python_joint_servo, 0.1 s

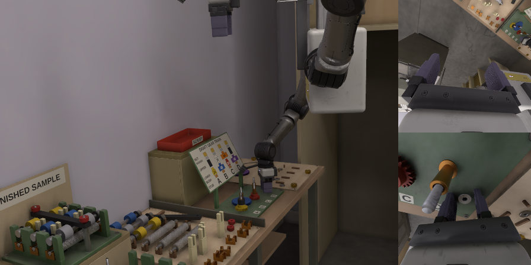R joints 12 50 -68 110 31 -68 47, 260 -253 17, 0 0 -100, 26 -97 0, 38. L joints 12 125 12 104 130 -103 19, 327 461 729, 0 0 -100, 0 -100 0, 94. Torso joints 498. Base. Camera 173 1678 756, 18 -95 -23, -98 -17 -7
right.servo_j([0.210, 0.876, -1.181, 1.919, 0.539, -1.192, 0.812])
right.gripper.move(0.038)
left.servo_j([0.215, 2.180, 0.204, 1.813, 2.277, -1.798, 0.323])
left.gripper.move(0.094)
torso.move(0.498)
base.move(0.000, 0.000, 0.000)

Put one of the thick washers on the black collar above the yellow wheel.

right.gripper.move(0.000)
